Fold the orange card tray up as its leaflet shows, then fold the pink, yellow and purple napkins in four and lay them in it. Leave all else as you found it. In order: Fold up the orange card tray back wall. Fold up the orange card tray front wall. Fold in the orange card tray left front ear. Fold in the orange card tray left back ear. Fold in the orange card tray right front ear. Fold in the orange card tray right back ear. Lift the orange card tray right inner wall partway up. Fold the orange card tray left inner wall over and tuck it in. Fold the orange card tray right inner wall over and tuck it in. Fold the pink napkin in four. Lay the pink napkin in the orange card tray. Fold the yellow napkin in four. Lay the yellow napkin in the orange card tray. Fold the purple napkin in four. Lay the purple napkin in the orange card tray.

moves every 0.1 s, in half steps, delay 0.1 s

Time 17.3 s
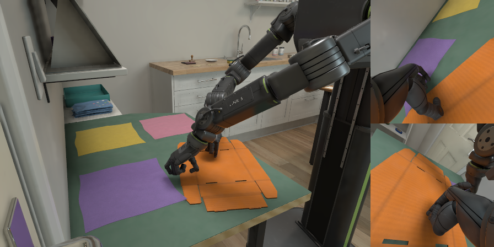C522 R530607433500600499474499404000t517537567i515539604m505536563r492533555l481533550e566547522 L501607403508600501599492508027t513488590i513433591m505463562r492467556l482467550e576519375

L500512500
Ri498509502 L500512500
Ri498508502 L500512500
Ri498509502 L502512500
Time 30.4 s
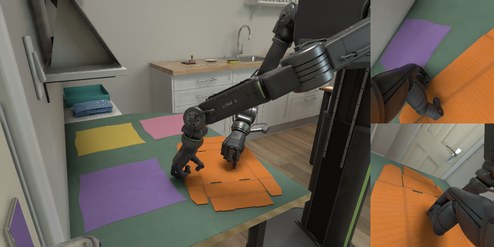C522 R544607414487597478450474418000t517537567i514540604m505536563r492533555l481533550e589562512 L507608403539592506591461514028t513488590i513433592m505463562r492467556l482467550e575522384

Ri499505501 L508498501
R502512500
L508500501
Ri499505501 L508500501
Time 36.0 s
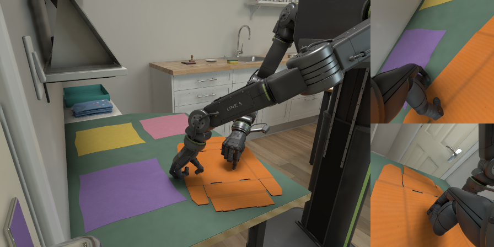C522 R544607414487597478450474418000t517537568i514542605m505536563r492533555l481533550e589562512 L506609402529596501596471501028t513488590i513433591m505463562r492467556l482467550e576522379

L508502501
L508502501i500500501
L508502499
L508502499i500501501
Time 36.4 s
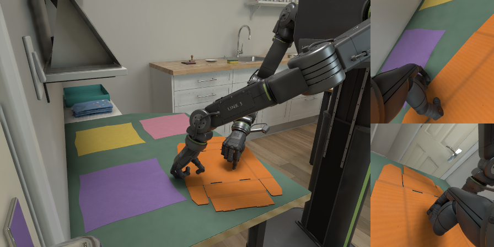C522 R544607415487597478450474418000t517537568i514542605m505536563r492533555l481533550e589562512 L507609402529596501596471501028t513488590i513432591m505463562r492467556l482467550e577522378

L508502499
L508502501
L508502501
L508502501
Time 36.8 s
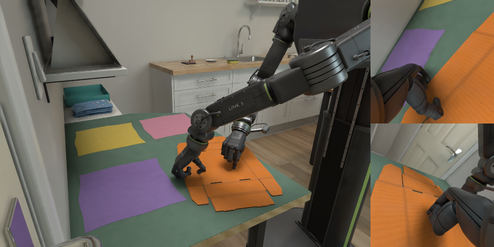C522 R544607414487597478450474418000t517537568i514542605m505536563r492533555l481533550e589562512 L508609402529596501596471501028t513488590i513433591m505463562r492467556l482467550e577522376

Ri498510502 L508500501
L508500499
Li500502500
R500512500i498510501 L506502499i501503500
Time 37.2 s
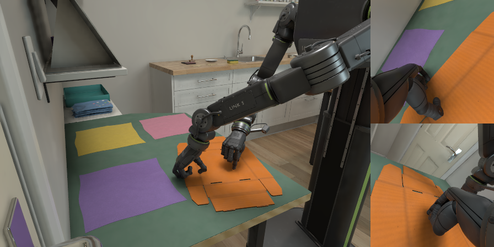C522 R544607414487597477450474418000t517537568i514542605m505536563r492533555l481533550e589562512 L508609402529596501596471501029t513488590i513431592m505463562r492467556l482467550e577521375

Li501504500
Li501505500
R500510500
Li501506500
L506502499
L508502501i501507500
L510502500
L510502500
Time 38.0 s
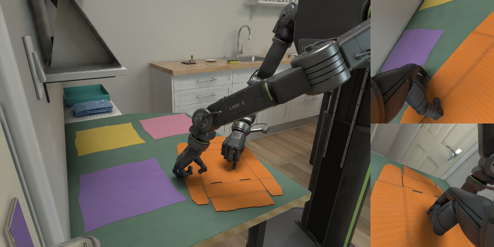C522 R544607414487597478450474418000t517537568i514542605m505536563r492533555l481533550e589562512 L509608402529596501596471501029t513488590i513431592m505463562r492467556l482467550e577521375

L510502500i501509499
L510500500
L510500500i501511498
L510498500
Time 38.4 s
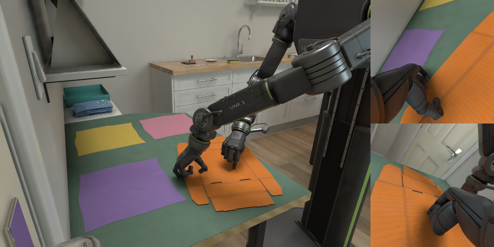C522 R544607414487597477450474418000t517537568i514542605m505536563r492533555l481533550e589562512 L509608402529596501596471501029t513488590i512429592m505463562r492467556l482467550e577521374

Li502513498
L508496501
Li502514497
L508498501
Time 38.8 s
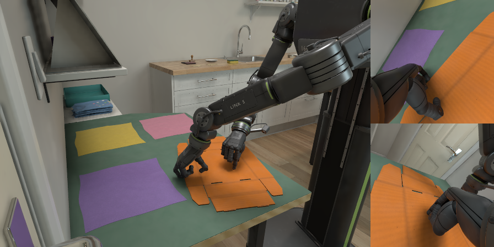C522 R544607414487597477450474418000t517537568i514542605m505536563r492533555l481533550e589562512 L509608402529596501596471501030t513488590i512429592m505463562r492467556l482467550e577520373

Li502515496
L508500501i503516495
Li503517495
R500510500 Li501508498
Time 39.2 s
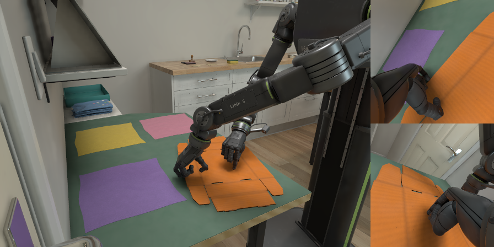C522 R544607414487597478450474418000t517537568i514543606m505536563r492533555l481533550e589562512 L510607402529596501596471501026t513488590i513435591m505463562r492467556l482467550e578520373

Li499493502
Ri499507501 Li498489503
R500512500
R502512500i499507501 L504498499i499495501
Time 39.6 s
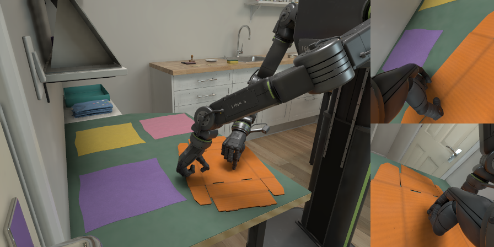C522 R544607414487597478450474418000t517537568i514544606m505536563r492533555l481533550e589562512 L510607402529596501596471501025t513488590i514438590m505463562r492467556l482467550e578520373

R508512499 L506494499
R515512495i499507501 L510492496
R523512492i499506501 L513488496
R531510489 L519488493500498502500
